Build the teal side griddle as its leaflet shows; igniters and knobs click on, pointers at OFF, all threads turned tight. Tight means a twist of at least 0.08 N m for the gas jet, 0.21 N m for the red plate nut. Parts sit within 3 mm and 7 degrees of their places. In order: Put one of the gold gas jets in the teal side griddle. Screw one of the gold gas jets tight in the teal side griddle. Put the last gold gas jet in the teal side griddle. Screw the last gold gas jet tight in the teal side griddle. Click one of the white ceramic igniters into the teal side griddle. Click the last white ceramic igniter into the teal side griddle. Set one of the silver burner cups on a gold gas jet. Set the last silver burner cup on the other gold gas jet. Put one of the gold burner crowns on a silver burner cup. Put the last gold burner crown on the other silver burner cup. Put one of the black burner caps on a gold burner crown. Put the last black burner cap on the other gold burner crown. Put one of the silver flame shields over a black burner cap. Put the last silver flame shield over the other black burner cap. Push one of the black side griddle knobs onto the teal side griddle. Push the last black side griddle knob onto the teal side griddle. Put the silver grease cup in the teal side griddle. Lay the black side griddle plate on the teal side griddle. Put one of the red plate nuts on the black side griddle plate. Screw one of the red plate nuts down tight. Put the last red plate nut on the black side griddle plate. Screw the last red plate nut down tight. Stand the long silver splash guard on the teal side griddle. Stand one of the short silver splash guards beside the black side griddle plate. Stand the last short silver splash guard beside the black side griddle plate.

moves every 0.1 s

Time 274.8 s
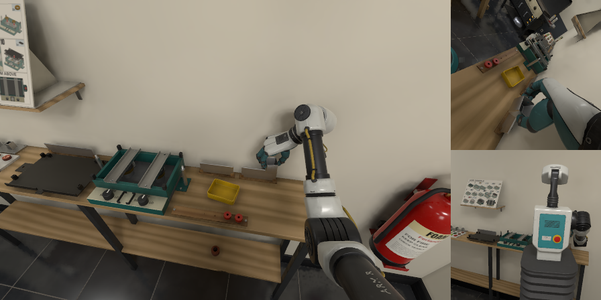C541 R539625378500598521400501500035t515522624i524572625m506572625r490543556l478542551e554606299 E495540

hold
hold
hold
hold
B500504499
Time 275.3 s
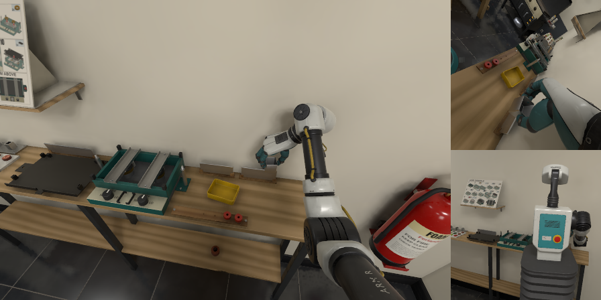C541 R538624378500598521400500500035t515522624i524572625m506572625r490543556l478542551e553606299 E495540

B500510498
B500517496
B501524494
B501532492
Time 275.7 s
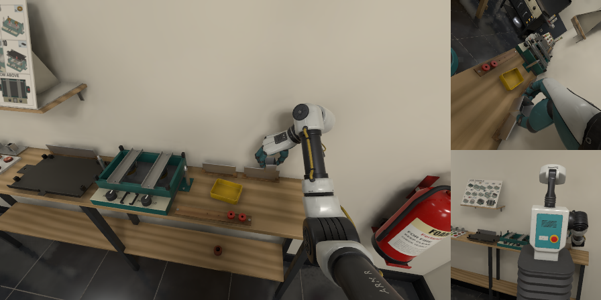C541 R537624378500598521400500500035t515522624i524572625m506572625r490543556l478542551e551606299 E495540

B501538491
B501544489
B501549488
B501554487
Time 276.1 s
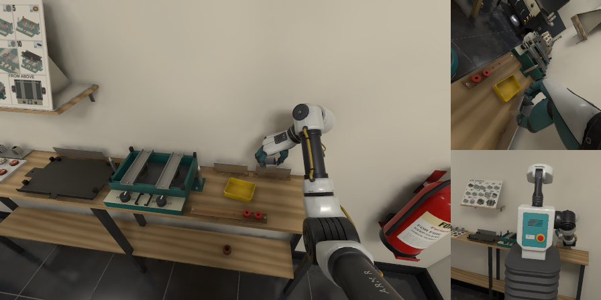C541 R538624378500598521400500500035t515522624i524572625m506572625r490543556l478542551e552606299 E495540

B502558486
B502562485
B502566484
B502568483
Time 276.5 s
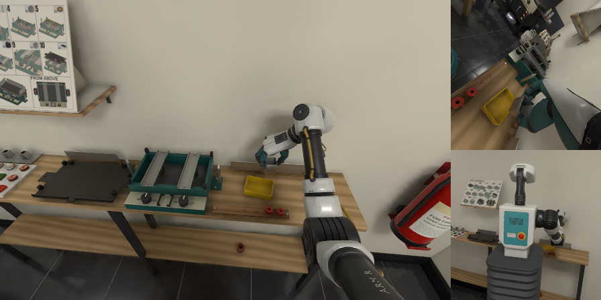C541 R538625378500598521400500500035t515522624i524572625m506572625r490543556l478542551e552606299 E495540

B502569483
B502572483
B502571483
B502572482
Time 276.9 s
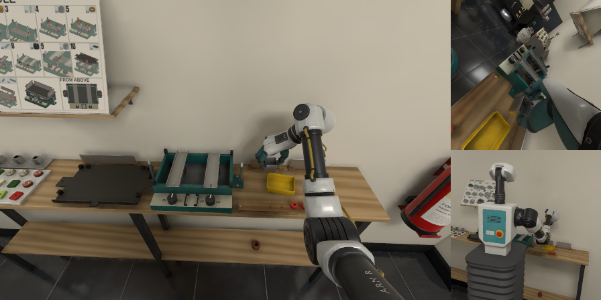C541 R538624378500598521400500500035t515522624i524572625m506572625r490543556l478542551e553606300 E495540

B502570483
B502568484
B502566484
B502562484
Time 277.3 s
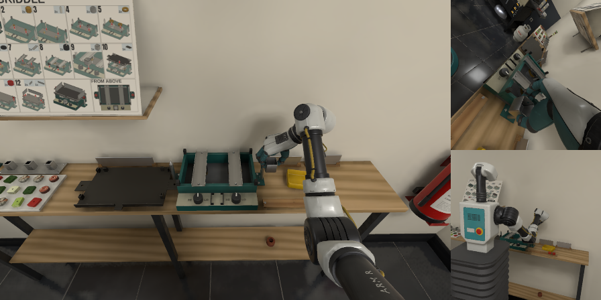C541 R539624378500598521400500500035t515522624i524572625m506572625r490543556l478542551e554606300 E495540

B502559485
B501554487
B501549488
B501543490
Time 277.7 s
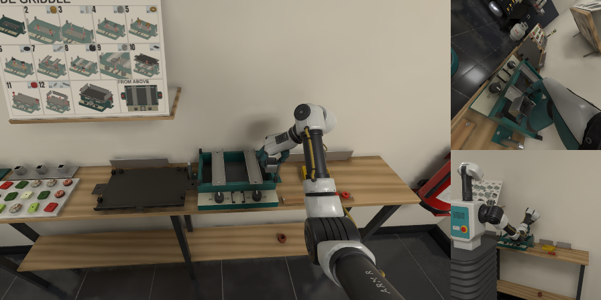C541 R539624378500598521400500500035t515522624i524572625m506572625r490543556l478542551e554606299 E495540

B501538491
B500531493
B500525494
B500517496
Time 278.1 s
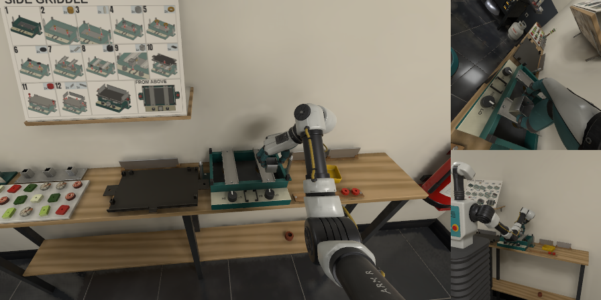C541 R539624378500598521400500500035t515522624i524572625m506572625r490543556l478542551e555606299 E495540

B501510497
hold
hold
hold
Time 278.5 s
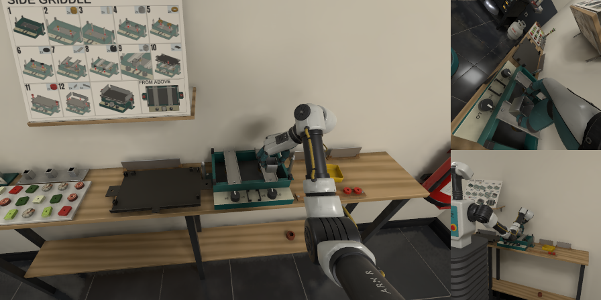C541 R539625378500598521400500500035t515522624i524572625m506572625r490543556l478542551e554606299 E495540

hold
hold
hold
hold
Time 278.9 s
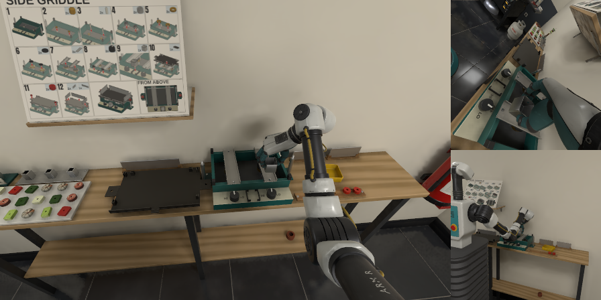C541 R538624378500598521400500500035t515522624i524572625m506572625r490543556l478542551e553606299 E495540

hold
hold
R491501491500499500500
R481505482500497500500
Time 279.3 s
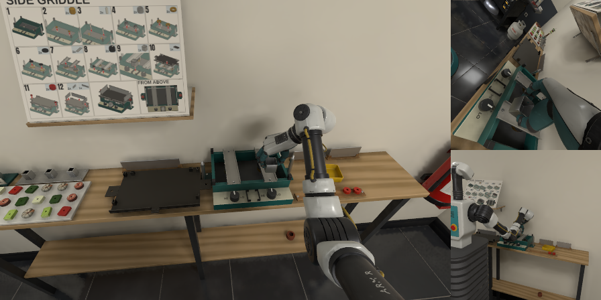C541 R537625377500598521400500499035t515522624i524572625m506572625r490543556l478542551e553607299 E495540

R472512474500495500500
R469517471500495500500
R473527474500495500500
R480534481500496500500t503521495i499489497
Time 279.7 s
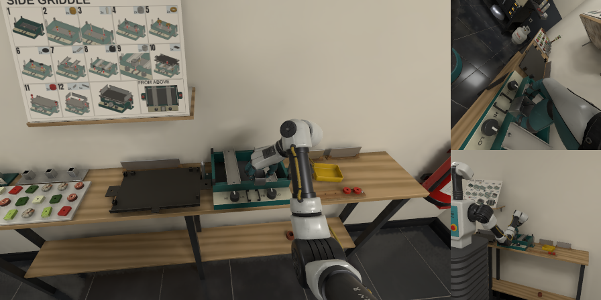C541 R527632367499598521400500493035t515522624i524572625m506572625r490543556l478542551e546616291 E495540

R488533489
R495525495
R499514498
hold
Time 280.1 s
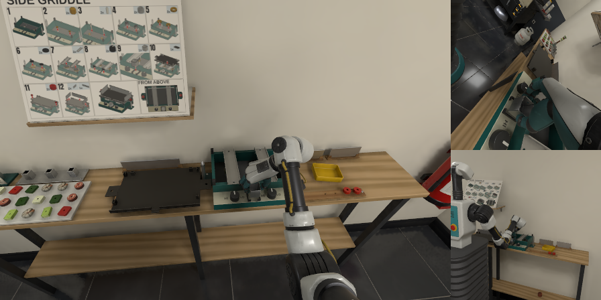C541 R524644365498598520400500491035t516522624i524572625m506571625r490543556l478542551e543620286 E495540

R499499499500500500500
R498498499
hold
hold
